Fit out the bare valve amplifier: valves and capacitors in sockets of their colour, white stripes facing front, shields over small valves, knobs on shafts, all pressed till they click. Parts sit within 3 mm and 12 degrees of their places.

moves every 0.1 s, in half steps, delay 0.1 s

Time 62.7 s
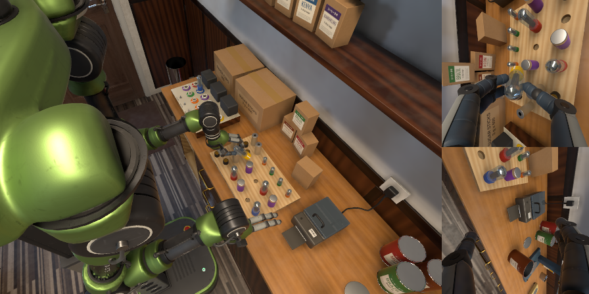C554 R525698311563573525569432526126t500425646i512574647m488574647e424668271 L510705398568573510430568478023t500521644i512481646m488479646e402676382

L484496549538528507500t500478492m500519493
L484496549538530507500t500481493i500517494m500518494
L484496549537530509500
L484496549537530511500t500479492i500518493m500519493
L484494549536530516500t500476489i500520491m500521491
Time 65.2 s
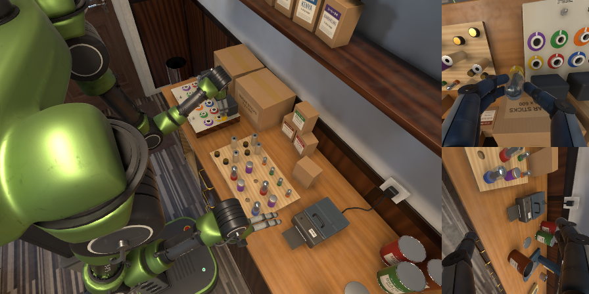C554 R525698311563573525569432526126t500425646i512574647m488574647e424668271 L493702459507600499480503598023t500521644i512482646m488480646e425674395

L480502571494532513500
L483512558494524508500
L485520542495516506500t500475489i500522491m500523490
L490526523t500478491i500519492m500521491
L497526508t500481493i500516494m500518493
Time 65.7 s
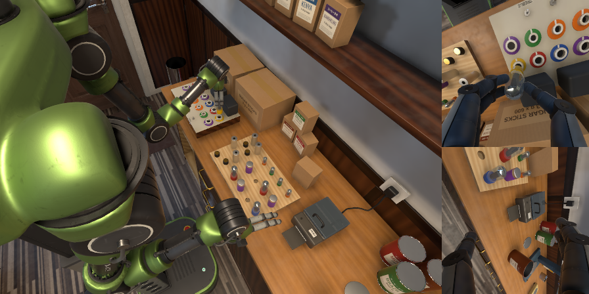C554 R525698311563573524569432526126t500425646i512574647m488574647e424668271 L490705469501600494494506600023t500521644i512482646m488480646e428672400

L499518502
hold
hold
hold
L500510497500498500500
L500520497500496500500
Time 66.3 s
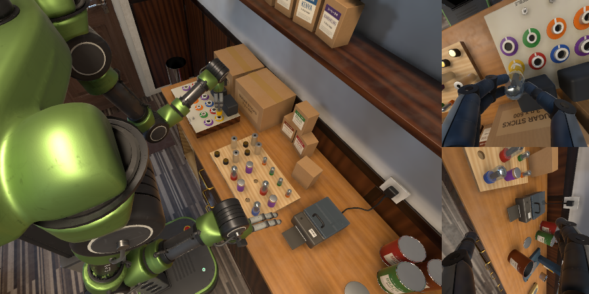C554 R525698311563573524569432526126t500425646i512574647m488574647e424668271 L490708470501600494494506600023t500521645i512482646m488480646e428672400

L500526497
L500522497
L498518496
L495518496t500479492i500517493m500519492
L494522495t500476490i500520492m500522491
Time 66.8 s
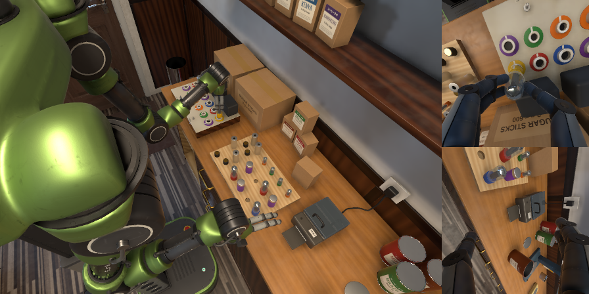C554 R525698311563573525569432526126t500425646i512574647m488574647e424668271 L490712469501600494493506600023t500521645i512482646m488480646e427673400

L494526495t500473488i500522491m500524490
L494530495t500472487i500523490m500525489
L495534496t500470485m500523491
L497530498t500471485
hold
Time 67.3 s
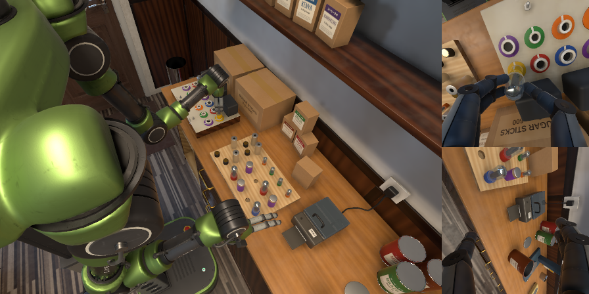C554 R525698311563573525568432526126t500425646i512574647m488574647e424668271 L490714469501600495493505600023t500520644i512481646m488480645e427673399

hold
hold
L497510498
L497496498
L497494498
hold
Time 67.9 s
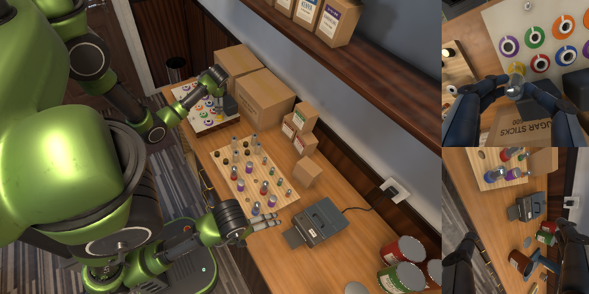C554 R525699311563573524569432526126t500425646i512574647m488574647e424668271 L490713469501600494493506600023t500521644i512482645m488480645e427673399

Lt500473488i500521492m500521492
Lt500479492i500517494m500517494
Lt500480492i500516494m500516494
Lt500476490i500518493m500518493
Lt500487496i500509497m500510497
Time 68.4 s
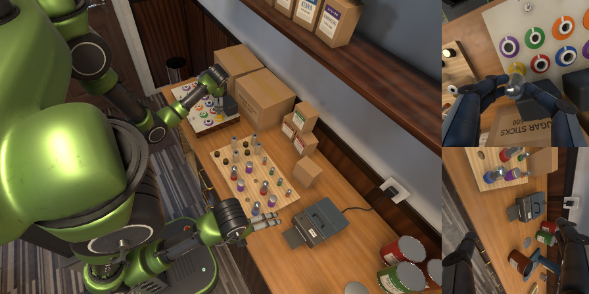C554 R525698311563573524569432526126t500425646i512574647m488574647e424668271 L489713469501600494493506600025t500522644i512481646m488479646e427673399

L500500497t500499500i500501500m500501500
Lt500501500i500499500m500499500
Lt500502500i500497500m500497500
L498492499t500503500i500496500m500496500
L498476499501498498500
L502460494502494497500t500502500
L506450487505486494500i500496500m500498500
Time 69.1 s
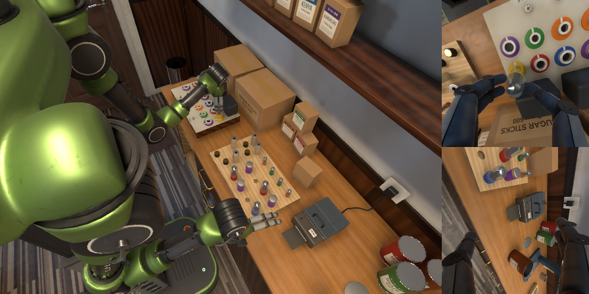C554 R525698311563574524569432526126t500425646i512574647m488574647e424668271 L490710469501600495491505599033t500526644i512477646m488475646e427673399

L514452473506476492500t500502500i500496500m500498500
L525462459507468491500t500502501m500498501
L535474449507464488500t500502501
L539488444505460484500i500499500m500499500
L539496444504458482500i500499500m500499500
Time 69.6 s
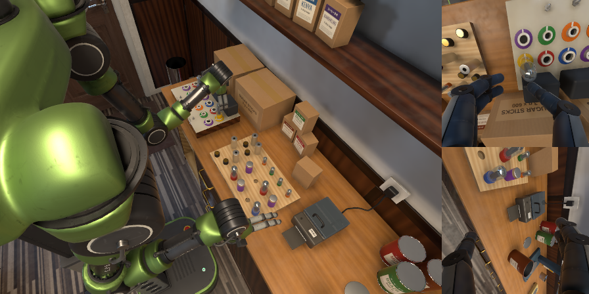C554 R525698311563573524569432526126t500425646i512574647m488574647e424668271 L496703461510599501469502595039t500529645i512473646m488473647e428673396

L535504446503458480500
L533506449502458478500
L531508451500458477500
L529508454499458476500
L529510457499460476500
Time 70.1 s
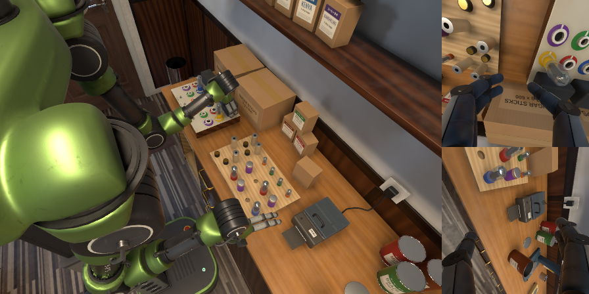C554 R525698311563573524569432526126t500425646i512574647m488574647e424668271 L504704450525597509441508581039t500529645i512472646m488472647e427674393

L528510458497460475500
L528510458495462473500
L525508459494462472500
L524508460492464471500
L524508460490464471500
